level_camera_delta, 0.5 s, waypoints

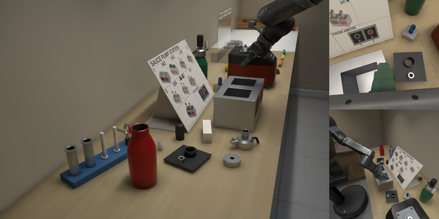R 325 356 1272, -49 79 36, 59 0 81, 0. Base. Camera 540, -2 40 92, 100 4 0

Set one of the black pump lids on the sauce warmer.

R519538560501481500553 B500500500
